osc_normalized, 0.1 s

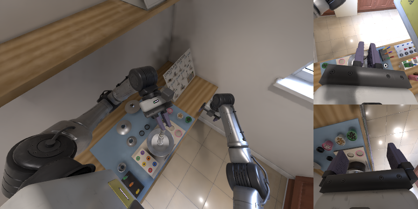R 628 -45 1030, 0 0 -100, 0 -100 0, 94. L 310 90 1309, -32 -81 -50, -93 36 0, 12. Base. Camera 209 41 1662, 36 30 -88, 64 -77 0

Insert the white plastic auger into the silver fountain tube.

[0.000, 0.000, 0.000, 0.000, 0.000, 0.000, -1.00, 0.000, 0.000, -0.123, 0.000, 0.000, 0.000, 1.00, 0.000, 0.000, 0.000]
